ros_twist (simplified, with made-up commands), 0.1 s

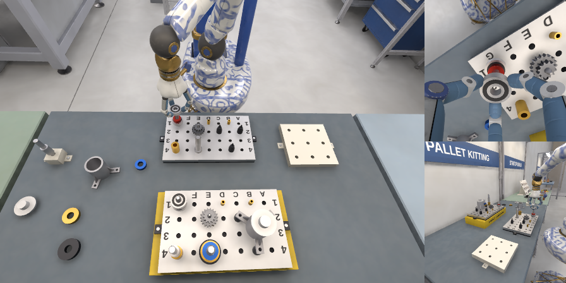R 337 -136 972, -1 0 -100, 88 48 -1, 36, tips 0 -26 146, 23 13 146, -23 13 146. Base. Camera 820 -50 1525, -53 6 -85, 3 100 5

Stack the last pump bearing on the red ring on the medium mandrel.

twist: {linear: {x: 0.002, y: 0.008, z: -0.020}, angular: {x: 0.00, y: 0.00, z: 0.00}}
gripper: {position: 0.021}
thumb: {thumb_x: 0.000, thumb_y: 0.000, thumb_z: 0.000}
index: {index_x: 0.000, index_y: 0.000, index_z: 0.000}
middle: {middle_x: 0.000, middle_y: 0.000, middle_z: 0.000}
cmd_vel: {linear: {x: 0.000, y: 0.000}, angular: {z: 0.00}}
